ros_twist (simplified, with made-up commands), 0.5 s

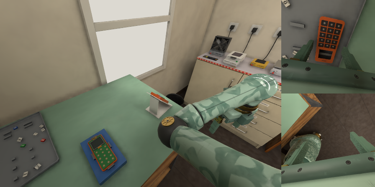R 402 -424 47, 0 0 -100, 2 -100 0, 110. L 465 618 40, 0 0 -100, -51 86 0, 75. Base. Camera 204 -18 461, 75 -17 -63, -21 -98 0

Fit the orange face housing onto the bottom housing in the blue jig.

right_twist: {linear: {x: 0.000, y: 0.000, z: 0.000}, angular: {x: 0.00, y: 0.00, z: 0.00}}
right_gripper: {position: 0.110}
left_twist: {linear: {x: 0.001, y: -0.004, z: -0.021}, angular: {x: 0.00, y: 0.00, z: 0.06}}
left_gripper: {position: 0.066}
cmd_vel: {linear: {x: 0.000, y: 0.000}, angular: {z: 0.000}}
